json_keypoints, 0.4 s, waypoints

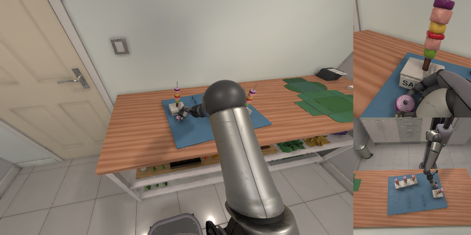R 611 -146 40, 5 62 -78, 100 -8 0, 16, tips 13 19 104, 13 59 105, 5 37 62, -8 34 55. Base. Camera 131 -20 546, 68 -16 -72, -23 -97 0
{"arm": {"points": [605.0, -219.8, 133.7, 593.1, -144.1, 39.6, 628.8, -147.0, 39.7], "thumb": [12.7, 19.3, 104.4], "index": [13.0, 58.8, 105.1], "middle": [5.2, 36.6, 62.0], "ring": [-8.1, 34.0, 55.2]}, "base": [0.0, 0.0, 0.000]}

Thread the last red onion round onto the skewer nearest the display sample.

{"arm": {"points": [591.4, -277.4, 214.4, 587.0, -203.2, 119.6, 607.7, -204.8, 119.7], "thumb": [13.1, 24.2, 103.4], "index": [13.4, 53.8, 104.2], "middle": [5.2, 36.7, 56.8], "ring": [-8.1, 34.1, 50.8]}, "base": [-0.6, -0.3, 0.000]}
